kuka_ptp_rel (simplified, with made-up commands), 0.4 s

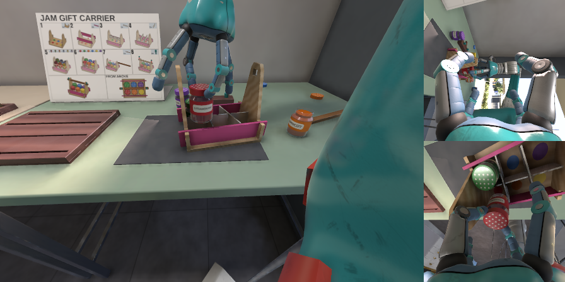R joints 104 86 -106 139 -81 54 77, 324 -248 104, 3 24 -97, -98 19 1, 36, tips 0 -24 123, 76 0 121, 0 26 123, -75 0 122. L joints 30 24 -27 124 77 -44 -160, 389 -19 215, 18 -98 -1, 70 12 70, 91, tips 0 53 123, 52 0 123, 0 -52 123, -53 0 123. Torso joints 396. Base. Head -49 38. Camera 134 -65 184, 52 -60 -61, -75 -66 0

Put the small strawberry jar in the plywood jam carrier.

R: PTP_REL {A1 -0.25, A2 -0.75, A3 -0.12, A4 -0.27, A5 -1.12, A6 -0.18, A7 1.29}
R: GRIP(21.4)
